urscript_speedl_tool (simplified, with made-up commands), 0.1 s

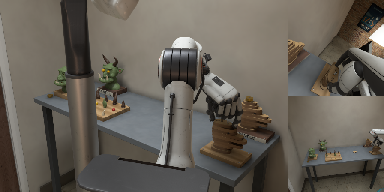R 296 506 1102, 9 99 10, 76 0 -65, 46, tips 21 19 177, 22 110 178, 9 63 91, -14 60 82, -31 59 74. Base. Camera 1513, 0 35 94, 100 1 0

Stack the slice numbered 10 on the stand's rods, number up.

speedl(in_tool([-0.005, 0.000, 0.003, 0.00, 0.00, 0.00]), a=5)
rq_move(197)
set_thumb([0.000, 0.000, 0.000])
set_index([0.000, 0.000, 0.000])
set_middle([0.000, 0.000, 0.000])
set_ring([0.000, 0.000, 0.000])
set_little([0.000, 0.000, 0.000])
set_base([0.000, 0.000, 0.00])
